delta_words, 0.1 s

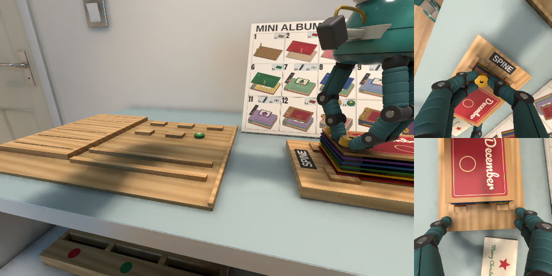R 354 122 222, -35 93 13, 26 -3 96, 114, tips 0 -66 146, 12 65 147, -12 65 147. L 191 84 236, 3 100 2, -31 -1 95, 15, tips 0 16 146, 12 -17 146, -12 -16 147. Base. Head 30 21. Camera 1018, 0 36 93, 100 0 0

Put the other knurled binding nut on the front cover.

R right 1 down 5 near 1 tipaway 1 close 2t500502500i500501500m500500500 L near 1 cw 27 close 15t500494498i500504499m500504499 B500500500 E500500
